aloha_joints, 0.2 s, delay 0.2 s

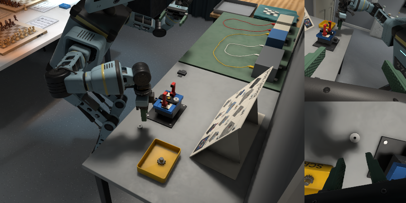R joints 16 101 24 106 -80 91 14, 434 -504 89, 5 -2 -100, -10 99 -3, 40. L joints 90 23 -20 102 -62 86 -30, 462 67 261, -27 -94 -21, -96 27 4, 110. Torso joints 325. Base. Camera 610 -1293 870, -13 74 -66, 98 18 0
[1.579, 0.403, -0.352, 1.775, -1.082, 1.493, -0.524, 1.00, 0.272, 1.759, 0.421, 1.847, -1.402, 1.596, 0.245, 0.37, 0.325, 0.000, 0.000, 0.000]

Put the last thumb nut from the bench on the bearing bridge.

[1.579, 0.403, -0.352, 1.775, -1.081, 1.493, -0.524, 1.00, 0.303, 1.654, 0.380, 1.896, -1.456, 1.657, 0.084, 0.37, 0.325, 0.000, 0.000, 0.000]
